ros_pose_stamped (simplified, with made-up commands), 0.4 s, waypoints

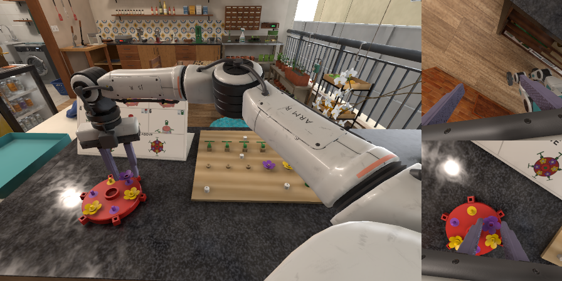R 587 -115 62, 0 0 -100, -40 -92 0, 41. L 352 408 278, 0 0 -100, 0 -100 0, 128. Base. Head -40 34. Camera 138 -57 438, 63 -53 -56, -65 -76 0
right_pose: {position: {x: 0.5870, y: -0.1151, z: 0.0622}, orientation: {x: 0.979, y: -0.204, z: 0.000, w: 0.001}}
right_gripper: {position: 0.0406}
left_pose: {position: {x: 0.3524, y: 0.4083, z: 0.2781}, orientation: {x: -1.000, y: -0.001, z: -0.001, w: 0.000}}
left_gripper: {position: 0.1280}
base: {forward: 0.0000, left: 0.0000, turn_left: 0.000}
head: {pan: -0.702, tilt: 0.598}

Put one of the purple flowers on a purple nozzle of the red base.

right_pose: {position: {x: 0.5877, y: -0.1159, z: 0.0577}, orientation: {x: 0.979, y: -0.204, z: 0.000, w: 0.001}}
right_gripper: {position: 0.0366}
head: {pan: -0.700, tilt: 0.599}
